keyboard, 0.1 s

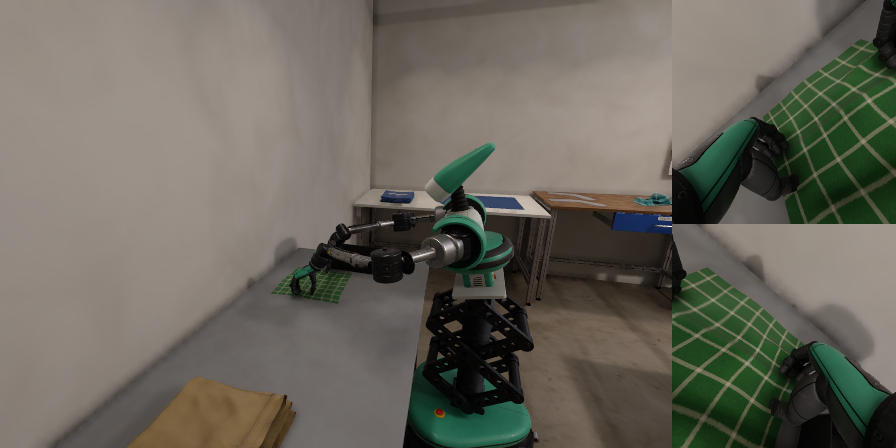R -79 662 1459, -1 100 -1, -96 -1 29, 40, tips 15 20 124, 21 74 125, 4 75 125, -13 75 121, -28 77 109. L -138 664 1250, -1 100 -1, 95 0 -31, 40, tips 15 -19 124, 21 -74 125, 4 -74 125, -13 -75 122, -28 -77 110. Base. Camera 681, 0 29 96, 100 1 0

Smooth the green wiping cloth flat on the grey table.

R> f2 x1 L> f2 x1
